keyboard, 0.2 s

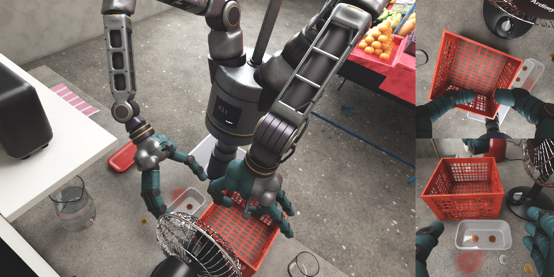R 39 839 482, 63 58 -52, -63 -1 -78, 183, tips 0 -107 232, 37 104 235, 0 104 235, -37 104 235. L 212 746 389, 0 100 -1, -96 0 27, 36, tips 0 34 208, 37 -164 206, 0 -30 211, -37 -164 206. Camera 969, 12 74 66, 99 -15 0

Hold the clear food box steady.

R> d1 f6 x3 thumb 0 2 0 index 0 -2 0 middle 0 -2 0 ring 0 -2 0
